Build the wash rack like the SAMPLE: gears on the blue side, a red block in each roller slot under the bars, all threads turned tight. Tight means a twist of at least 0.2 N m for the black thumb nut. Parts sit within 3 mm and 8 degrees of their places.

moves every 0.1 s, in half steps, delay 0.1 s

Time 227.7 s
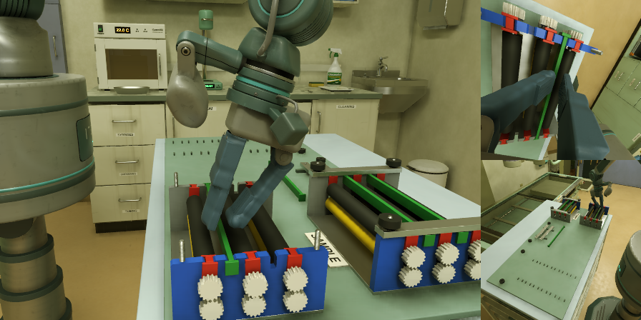C516 R491546351468595494407468483011e452422401

R532454590
R540480608
R544496614
R542506616
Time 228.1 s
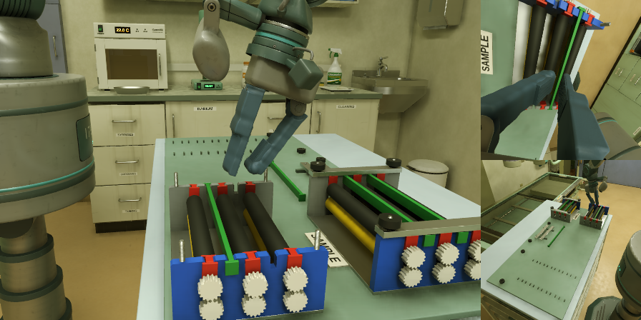C516 R498538367468595493407467483011e455416410

R542506616
R542508616
R542508616502502502500
R542508614
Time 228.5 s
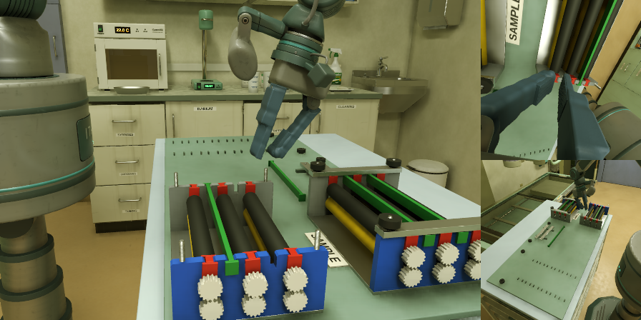C516 R508540392468594493407467484011e461416423

R543508616502500500500
R544508615
R542512613
R537534606
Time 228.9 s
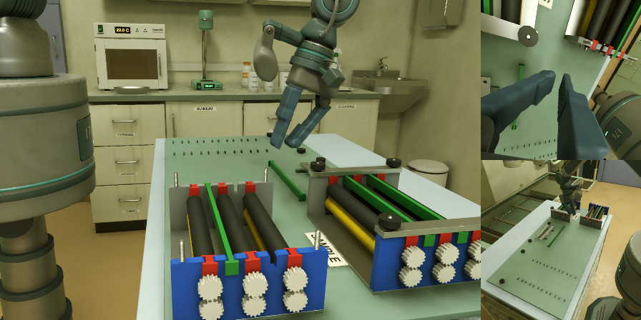C516 R519542419467594494407466484011e468421439

R533556592
R523572562
R510576532502500500500
R502560512
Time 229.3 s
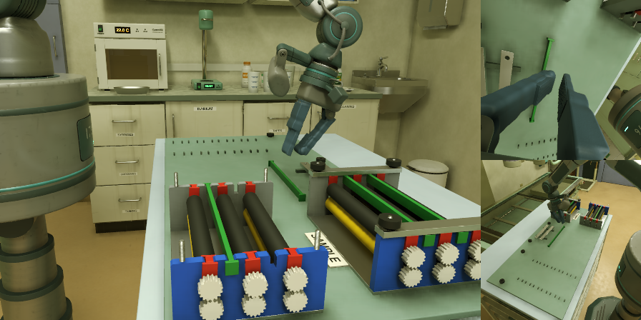C516 R525553435466594493407466484011e474430446

R500536504
R498514502
hold
hold
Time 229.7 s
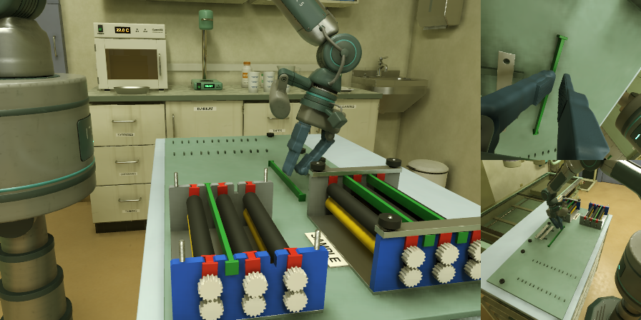C516 R526562437466594494408466483011e476437447

hold
R496504502
R494512502
R494526502
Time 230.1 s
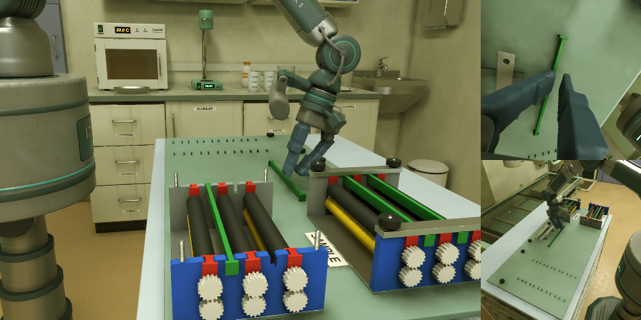C516 R525563437466594494407466483011e476438447

R496534502
R496530502
R498518502
R500506502
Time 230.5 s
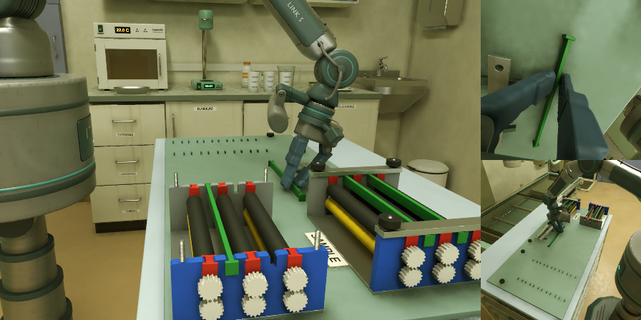C516 R525570437466594494408466483011e478442447

R500502502
hold
hold
R498496502498500500489
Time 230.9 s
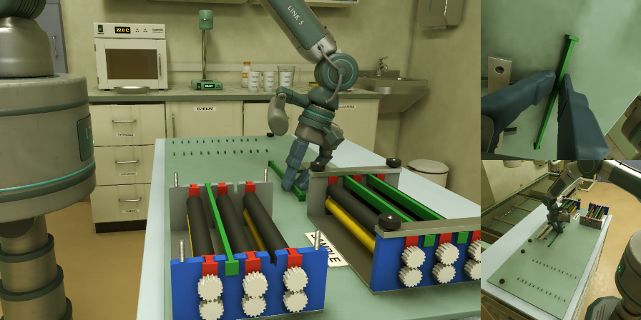C516 R525571437466594494407466483011e478444447

hold
R498498502500500500500
R498498500
hold
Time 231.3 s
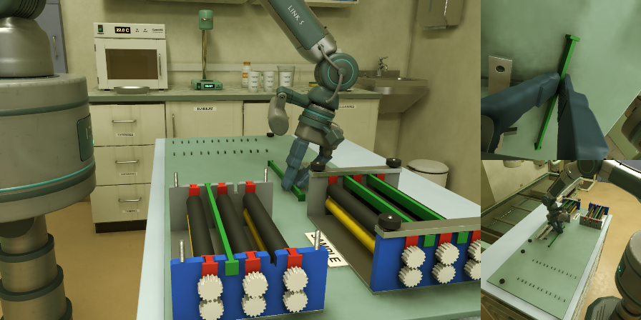C516 R525571437466594494408466484005e478444447

hold
hold
hold
hold
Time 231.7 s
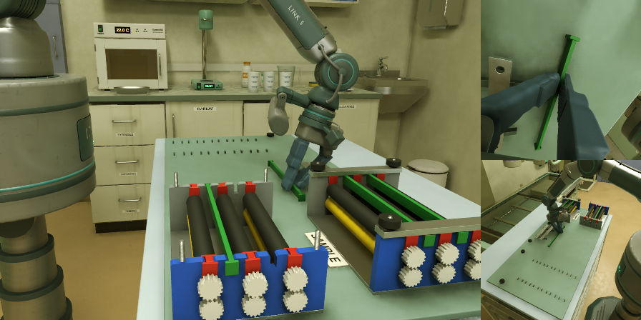C516 R525571437466594494408466484005e478444447

hold
R498484500
R498468500
R496444502
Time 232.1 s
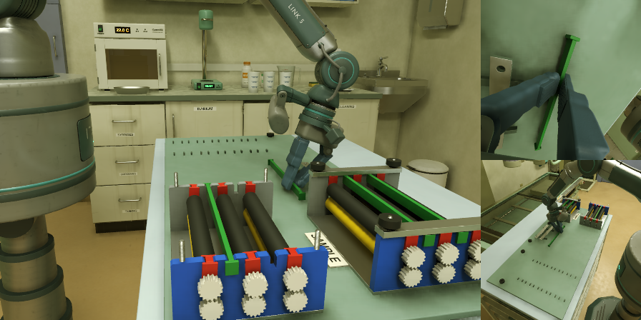C516 R526569437466594494408466484005e478443447

R494420498
R492400484
R486396462
R479414430
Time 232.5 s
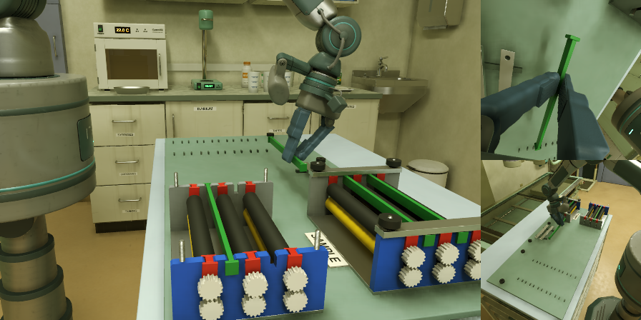C516 R525552435467594494407466484005e474431446

R473442404
R467468388
R466480384498500502500
R466486384
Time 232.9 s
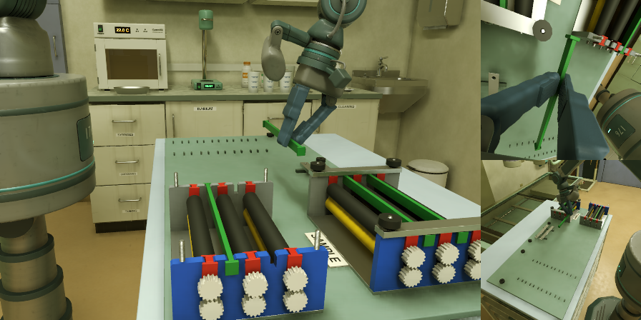C516 R519541414466594495407466484005e468422436

R466486385
R466486385
R466486383
R466488385
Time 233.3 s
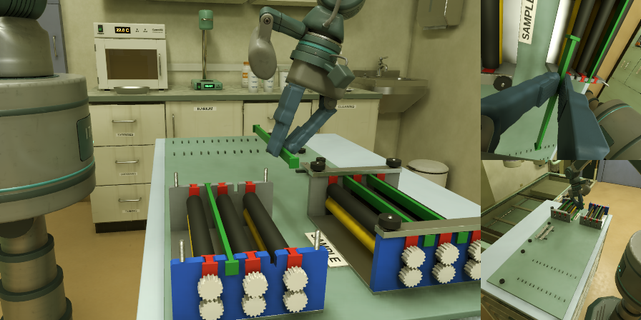C516 R512539389466594495408465484005e464421423

R466488385498498502500
R466494385
R468508391
R474530412
